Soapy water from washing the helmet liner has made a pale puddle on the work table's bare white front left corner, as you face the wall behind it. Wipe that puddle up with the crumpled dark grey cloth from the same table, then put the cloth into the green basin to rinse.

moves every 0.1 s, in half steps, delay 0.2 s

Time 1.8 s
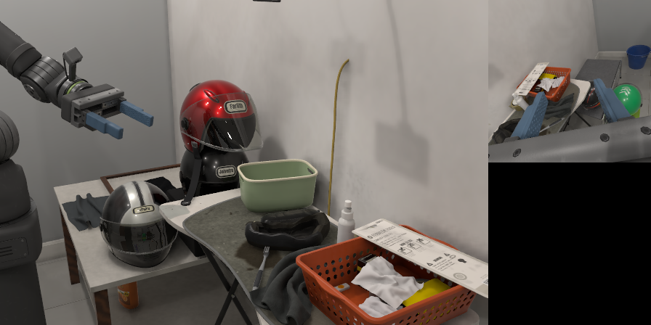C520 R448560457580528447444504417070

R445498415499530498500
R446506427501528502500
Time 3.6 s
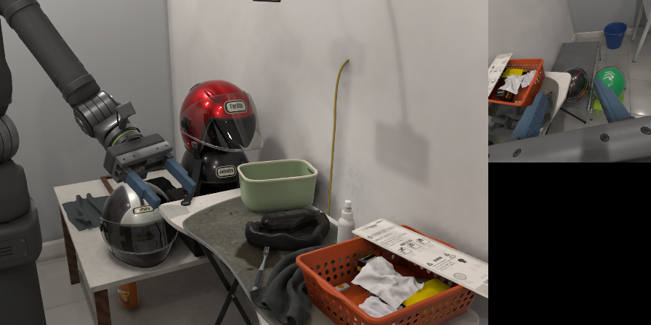C520 R474587444568548445436501423070

R581548561506484508500
R580552563507484510500
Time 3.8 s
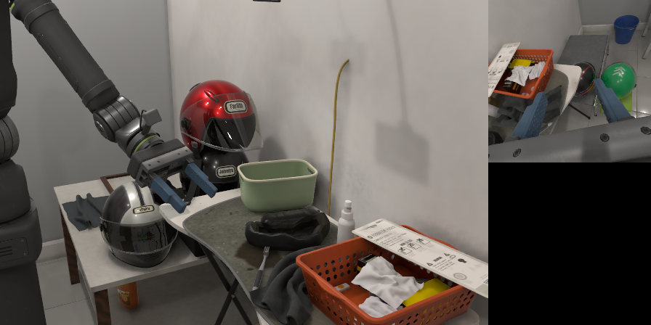C520 R483593450569552450441501420070

R575554561507484510500
R575558561507484510500
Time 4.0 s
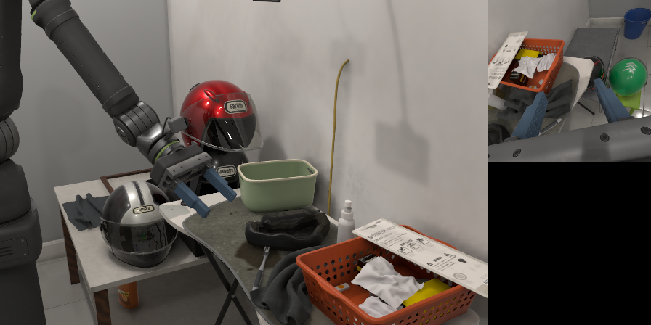C520 R492598457570555455445501416070

R569562557507486510500
R566570556506486513500
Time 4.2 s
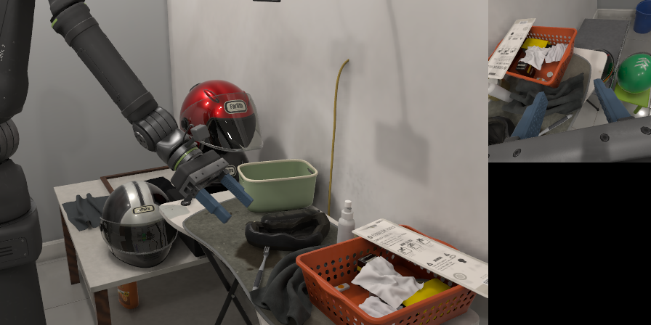C520 R500604463570559460450501413070

R561576554506488513500
R551580547506488513500
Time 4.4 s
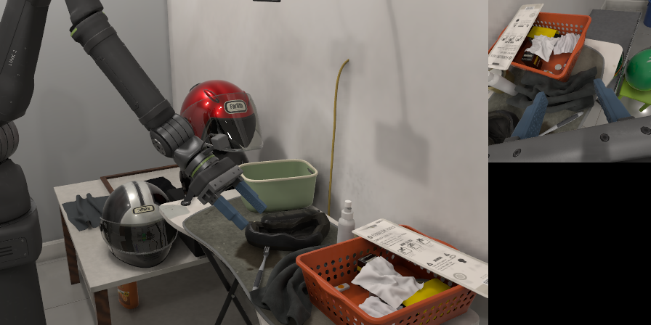C520 R507612469569563465454500411070

R541576539505490511500
R529560527504494509500
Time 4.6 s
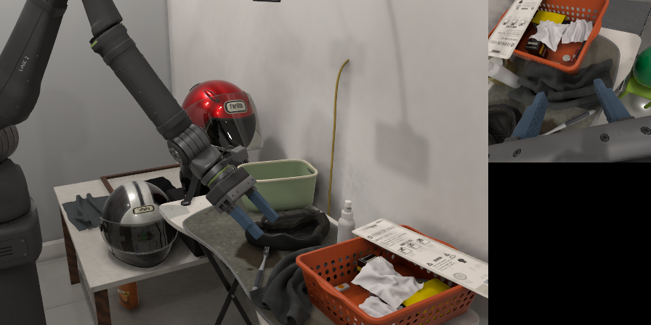C520 R513621474567567469458500409070

R519542518502496505500
R508520509
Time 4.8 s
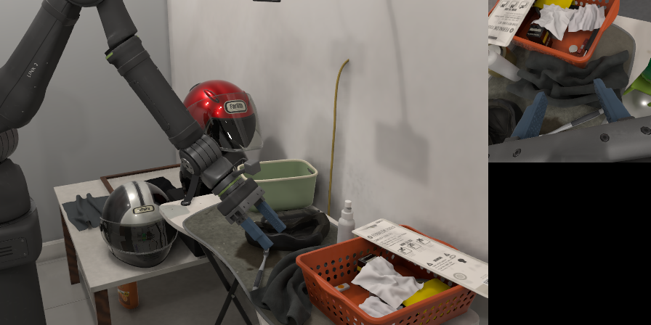C520 R517628478566570471460500408070

hold
hold
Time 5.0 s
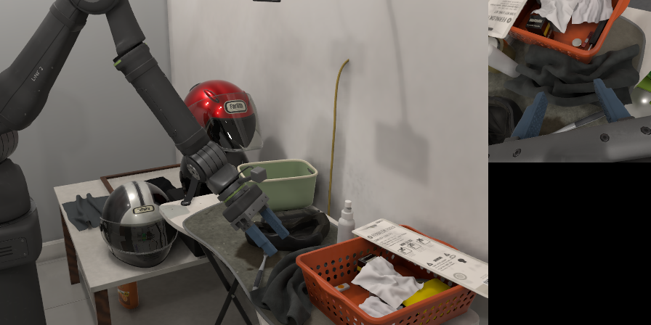C520 R518630479565570472461499408070

R507514495
R516530493501498502500
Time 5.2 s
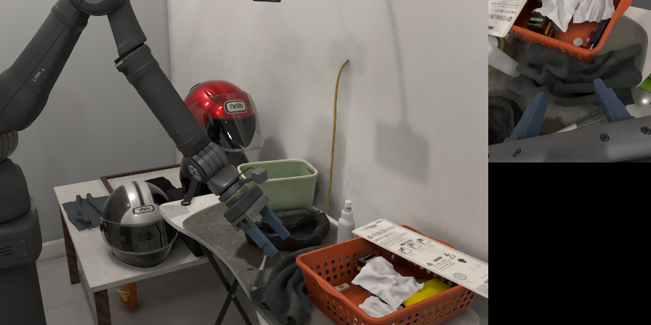C520 R518630479565570472461500408070

R524546490
R527554488
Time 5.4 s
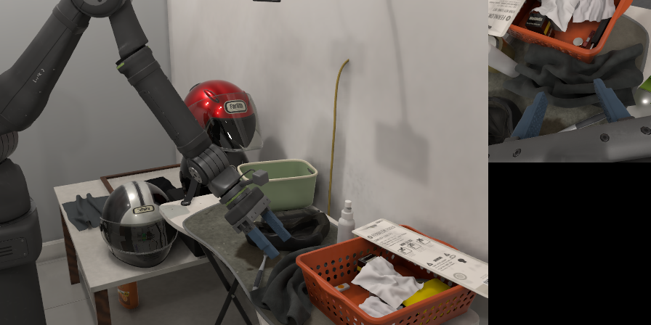C520 R519634478565571473462500408070

R524552490502500499500
R518542492
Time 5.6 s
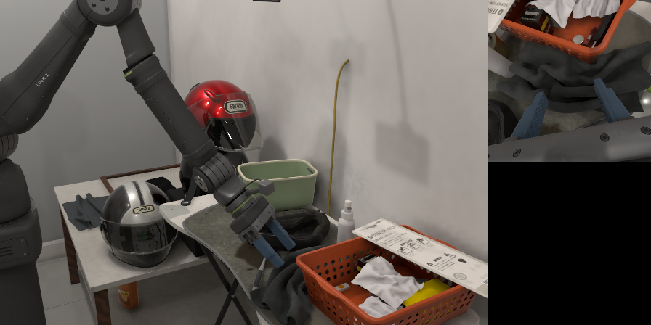C520 R522639477565571473462499407070

R515534494
R511528495
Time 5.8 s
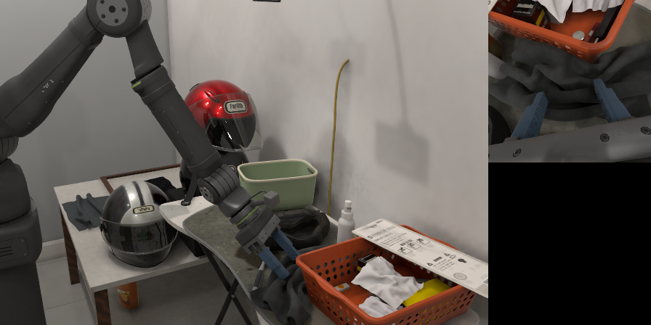C520 R524644476565571474462500407070

R505518498
hold
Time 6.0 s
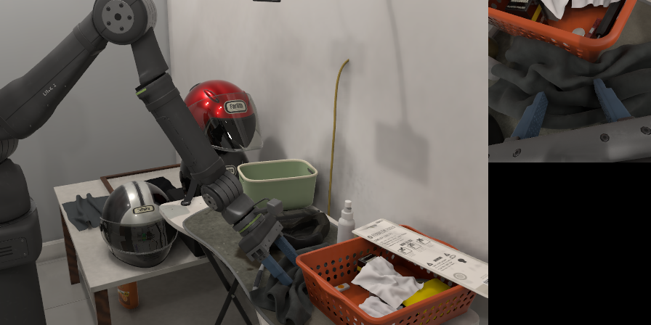C520 R526647475565571473462500408070

R500502500
R500502500500500500490
